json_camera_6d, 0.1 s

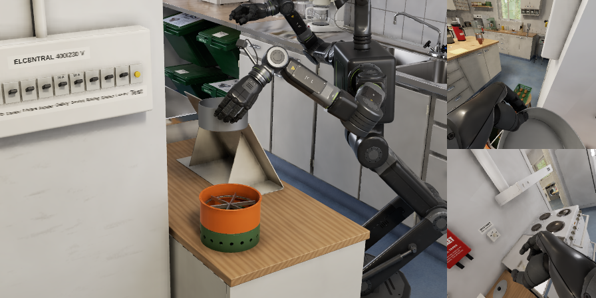R 54 -527 2738, -57 58 -58, -81 -27 53, 22, tips 15 21 124, 15 72 125, 6 43 74, -10 40 66, -21 39 59. L -12 -103 1938, -60 65 46, 30 -35 89, 0, tips 15 -39 124, 19 -52 125, 5 -50 125, -12 -47 122, -28 -49 109. Base. Camera 1782, 1 -93 -37
{"right": {"position": [0.054, -0.527, 2.738], "rotation": [-0.153, -0.768, -0.622, -0.806, -0.268, 0.528], "gripper": 0.022, "thumb": [0.015, 0.021, 0.124], "index": [0.015, 0.072, 0.125], "middle": [0.006, 0.043, 0.074], "ring": [-0.010, 0.040, 0.066], "little": [-0.021, 0.039, 0.059]}, "left": {"position": [-0.012, -0.103, 1.938], "rotation": [-0.740, -0.673, -0.019, 0.299, -0.353, 0.886], "gripper": 0.000, "thumb": [0.015, -0.039, 0.124], "index": [0.019, -0.052, 0.125], "middle": [0.005, -0.050, 0.125], "ring": [-0.012, -0.047, 0.122], "little": [-0.028, -0.049, 0.109]}, "base": [0.000, 0.000, 0.000]}

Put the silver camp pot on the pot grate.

{"right": {"position": [0.054, -0.527, 2.737], "rotation": [-0.153, -0.768, -0.622, -0.806, -0.268, 0.528], "gripper": 0.022, "thumb": [0.015, 0.021, 0.124], "index": [0.015, 0.072, 0.125], "middle": [0.006, 0.043, 0.075], "ring": [-0.010, 0.040, 0.066], "little": [-0.021, 0.039, 0.059]}, "left": {"position": [-0.012, -0.103, 1.938], "rotation": [-0.740, -0.672, -0.022, 0.299, -0.358, 0.885], "gripper": 0.001, "thumb": [0.017, -0.068, 0.110], "index": [0.019, -0.034, 0.117], "middle": [0.005, -0.043, 0.121], "ring": [-0.012, -0.044, 0.120], "little": [-0.027, -0.049, 0.109]}, "base": [0.023, -0.025, 0.115]}
